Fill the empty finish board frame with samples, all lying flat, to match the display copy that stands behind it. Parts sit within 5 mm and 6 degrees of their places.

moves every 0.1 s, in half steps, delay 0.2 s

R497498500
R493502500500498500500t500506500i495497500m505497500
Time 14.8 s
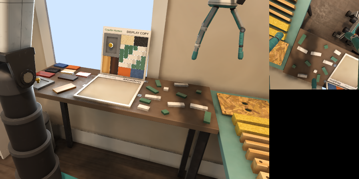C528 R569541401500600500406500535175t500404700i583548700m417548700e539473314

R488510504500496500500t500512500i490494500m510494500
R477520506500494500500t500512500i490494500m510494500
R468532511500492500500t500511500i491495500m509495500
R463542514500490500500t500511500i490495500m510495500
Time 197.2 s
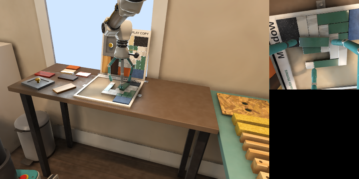C528 R487610473497600501420498440104t500442699i551529699m449529699e499491394

hold
hold
hold
Rt500505500i495498500m504498500
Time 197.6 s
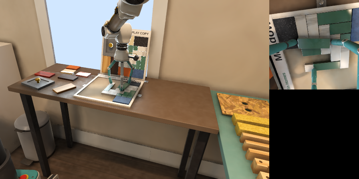C528 R487613473497600501420498440104t500442699i551529699m449529699e499492394

hold
Rt500505500i495497500m504498500
Rt500501500i496497500m504497500
Ri500499500m504497500
Rt500502500i498498500m502499500
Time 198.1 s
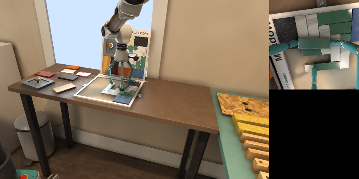C528 R487613473497600501420498440095t500446699i546527699m454527699e499492394

Rt500506500i495496500m504498500
hold
R498492499t500506500i494495500m504498500
R498486499
R496480499
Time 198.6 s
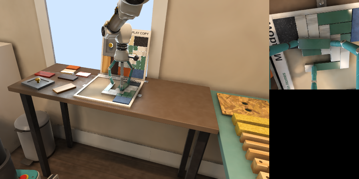C528 R487613473497600501420498440090t500447700i546528699m459524699e499491394

R494482500500498500500
R483486506500494500500
R469492514500492500500
R454496522500488500500
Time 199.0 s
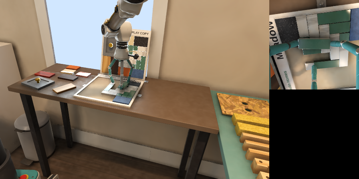C528 R487610474497600501421498439088t500447700i545528700m460523699e499491394

R449496526500488500500
R453498525500488500500e494516526
R463502518502490499500
R476504510502492499500
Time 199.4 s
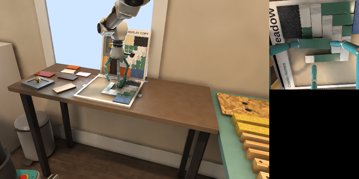C528 R479610478497600500425498434088t500447700i545528700m460523699e498494398

R488502503
hold
hold
Ri495493500
